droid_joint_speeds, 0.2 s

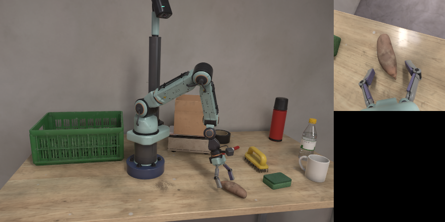R joints 2 52 36 132 44 -22 35, 342 85 30, 47 -9 -88, -19 -98 0, 75. Camera 630 -739 543, -56 79 -27, 81 59 3

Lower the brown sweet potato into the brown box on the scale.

[0.00, 0.06, -0.03, -0.04, -0.02, -0.03, -0.03, 0.19]
